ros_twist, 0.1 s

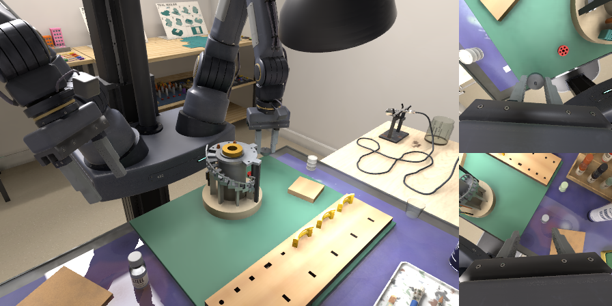R 363 -260 199, 35 25 -91, 57 -82 0, 61. L 292 204 62, 0 0 -100, -53 -85 0, 33. Base. Camera 795 -361 488, -66 56 -51, 65 76 0

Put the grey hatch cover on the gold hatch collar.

right_twist: {linear: {x: 0.000, y: 0.000, z: 0.000}, angular: {x: 0.00, y: 0.00, z: 0.00}}
right_gripper: {position: 0.061}
left_twist: {linear: {x: 0.053, y: -0.165, z: 0.166}, angular: {x: 0.00, y: -0.01, z: -0.87}}
left_gripper: {position: 0.032}
cmd_vel: {linear: {x: 0.000, y: 0.000}, angular: {z: 0.00}}
